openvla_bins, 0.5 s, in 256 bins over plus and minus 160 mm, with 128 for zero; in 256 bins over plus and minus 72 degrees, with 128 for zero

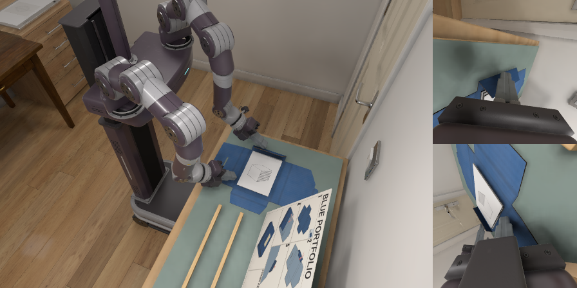R 58 118 1159, 77 13 63, -54 67 51, 0. L 187 0 1228, 74 62 28, 54 -30 -78, 0. Base. Camera 1012, -2 -62 -79

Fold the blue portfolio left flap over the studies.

128 128 128 128 128 128 0 132 128 142 128 128 128 0 128 128 128
